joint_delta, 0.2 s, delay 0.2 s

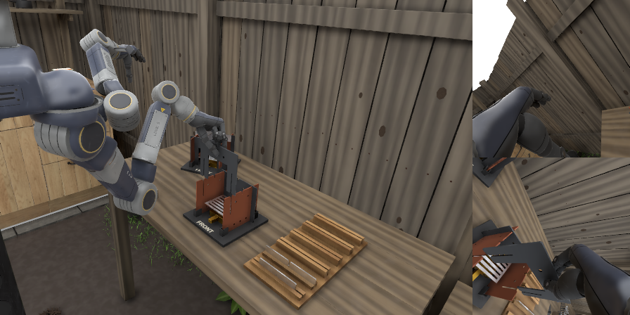R joints -24 39 0 105 -43 -107 -15, 509 -175 282, 4 -56 -83, 100 2 3, 0, tips 15 42 124, 23 55 126, 6 54 125, -10 43 56, -22 42 51. L joints -43 84 57 118 -54 -68 -40, 521 338 449, 47 27 -84, -73 -43 -54, 96, tips 15 12 123, 21 -106 124, 4 -106 125, -13 -107 122, -28 -104 102. Torso joints 630. Base. Camera -112 -864 695, 65 63 -42, 72 -69 6

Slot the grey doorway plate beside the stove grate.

R502475502514513520501500t502517493i498490496m499492496r500500500l501500500 B500500500
